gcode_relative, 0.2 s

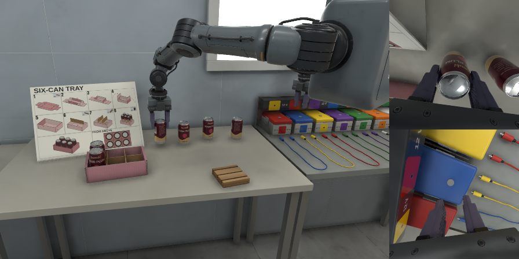R 339 -343 149, 0 0 -100, -100 -2 0, 32. L 633 294 102, 0 0 -100, -42 -91 0, 52. Base. Camera -292 895 511, 70 -61 -36, -65 -76 2

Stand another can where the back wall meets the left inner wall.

T2 G91 G1 X-17.5 Y27.2 Z28.8 A0.1 B-0.2 C-3.8 S42.0
